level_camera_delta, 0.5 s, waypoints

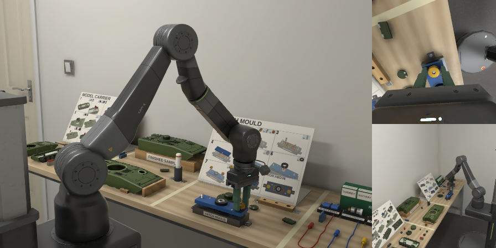R 192 530 1157, -1 100 0, -74 -1 -68, 34. Base. Camera 593, 1 22 97, 100 -2 0

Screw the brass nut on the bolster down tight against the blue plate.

R500500500500506500466 B500500500
